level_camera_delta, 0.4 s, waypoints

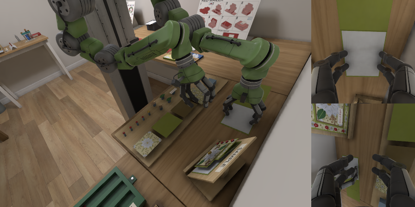R 97 403 417, 27 91 -31, -71 40 57, 44, tips 18 -30 146, 18 30 146, -18 30 146, -18 -30 146. L 256 491 408, 0 100 0, 76 0 -65, 74, tips 18 45 147, 18 -45 146, -18 -44 147, -18 45 147. Base. Camera 1312, -12 67 73, 98 18 0

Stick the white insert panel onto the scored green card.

R499499500501500500501t500499500i500500500m500500500r500500500 L500512500500500500499t500500500m500500500r500500500 B500500500
